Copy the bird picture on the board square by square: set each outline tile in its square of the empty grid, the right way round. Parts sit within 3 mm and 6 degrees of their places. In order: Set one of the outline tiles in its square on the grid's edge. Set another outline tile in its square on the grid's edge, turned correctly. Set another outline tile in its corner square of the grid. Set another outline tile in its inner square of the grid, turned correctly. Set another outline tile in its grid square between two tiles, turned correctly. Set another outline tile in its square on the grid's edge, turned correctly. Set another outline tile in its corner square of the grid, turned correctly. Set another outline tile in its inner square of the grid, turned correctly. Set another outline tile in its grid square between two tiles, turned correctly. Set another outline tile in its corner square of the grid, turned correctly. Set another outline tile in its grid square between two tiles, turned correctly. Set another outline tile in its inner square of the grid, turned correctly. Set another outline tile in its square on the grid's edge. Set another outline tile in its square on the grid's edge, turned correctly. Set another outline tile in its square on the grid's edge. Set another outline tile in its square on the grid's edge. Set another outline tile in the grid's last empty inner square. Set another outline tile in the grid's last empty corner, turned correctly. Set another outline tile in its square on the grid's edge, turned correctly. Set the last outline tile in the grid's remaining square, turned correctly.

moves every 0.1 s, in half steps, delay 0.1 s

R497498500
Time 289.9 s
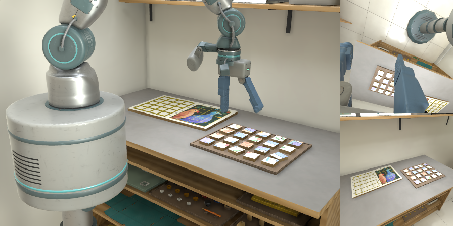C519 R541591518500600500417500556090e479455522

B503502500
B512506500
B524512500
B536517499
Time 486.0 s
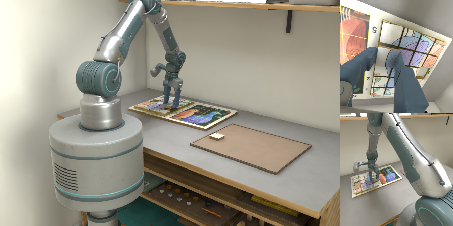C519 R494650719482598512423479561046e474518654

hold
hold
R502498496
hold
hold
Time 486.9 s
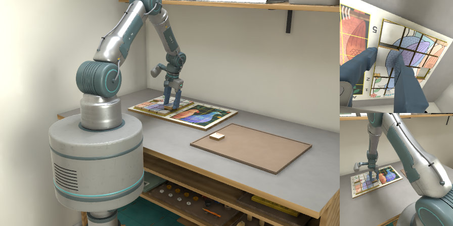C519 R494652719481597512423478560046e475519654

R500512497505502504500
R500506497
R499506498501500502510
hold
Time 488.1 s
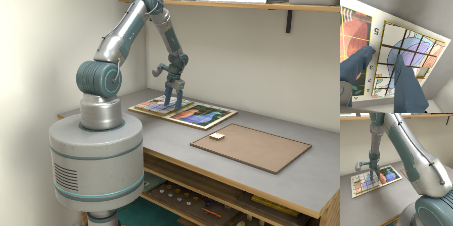C519 R496650717479597515424474560056e476518653

R547468421
R556478402499502498500
R562488393499502498500
R564494389499502498500
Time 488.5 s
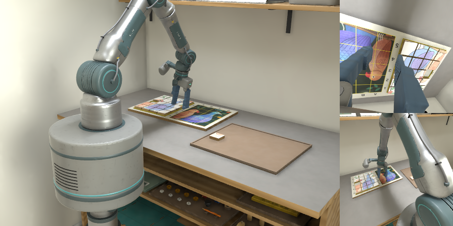C519 R506644700480597515425475561056e479511642

R564498389497502500500
R563498387496502498500
R563500387498504497500
R561504389498504497500
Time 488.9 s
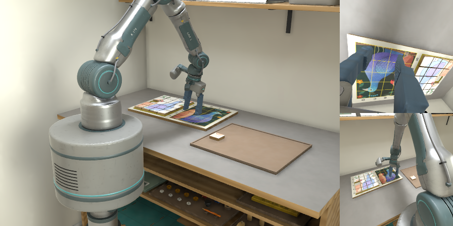C519 R520644676481597515426476563056e487507630

R562510390
R564516389496502498500
R562522390
R558524398498502497500
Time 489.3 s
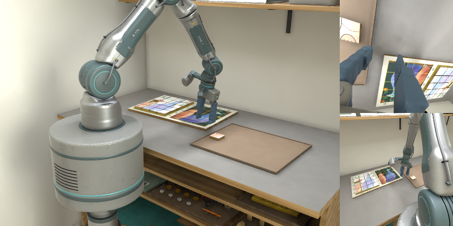C519 R534647653482597515427477564056e495507618

R551524410498502497500
R538518432498502497500
R523512457
R511506480
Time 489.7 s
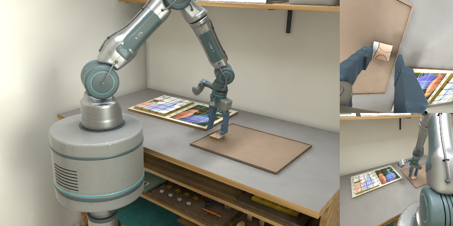C519 R544652636484598515428478565056e503510609

hold
R497498500
hold
hold
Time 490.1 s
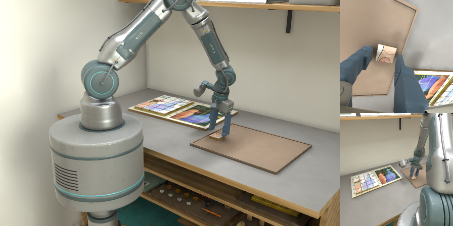C519 R545652634484598514427479565056e504511608

hold
hold
R496498501
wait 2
R497496500
hold
R497502500
R496514501
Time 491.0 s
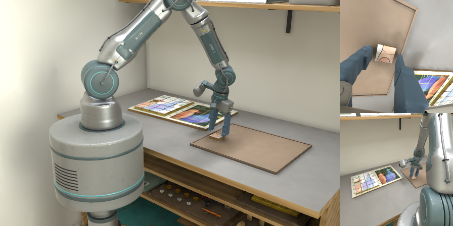C519 R545652635484598514427479565056e504511608

R497520502
R498518501
R500512497
R499508496
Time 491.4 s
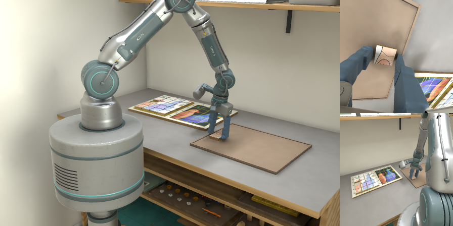C519 R544656635484598514427479565056e506513609

R500504497500502500486
R499500498
hold
hold
